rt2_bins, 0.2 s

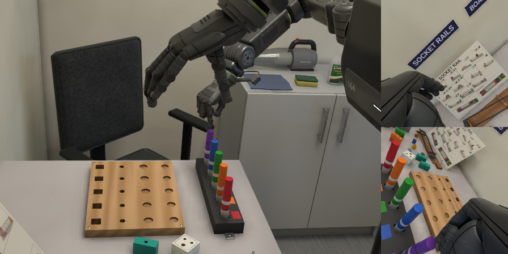R 367 -332 163, 0 0 -100, 82 57 0, 0, tips 18 37 67, 14 40 104, 5 36 63, -8 34 56, -19 32 50. L 529 265 487, 0 0 -100, -100 0 0, 81, tips 13 10 103, 18 -89 104, 3 -90 105, -11 -90 102, -24 -88 86. Base. Camera 621 836 720, -15 -89 -43, -99 13 7

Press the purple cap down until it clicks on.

0 129 129 119 128 128 128 255 128 128 128 128 128 128 128 128 128 128 128 128 128 128 128 128 128 128 128 128 128 0 128 128 128 128 128 128 128 128 128 128 128 128 128 128 128 128 128 128
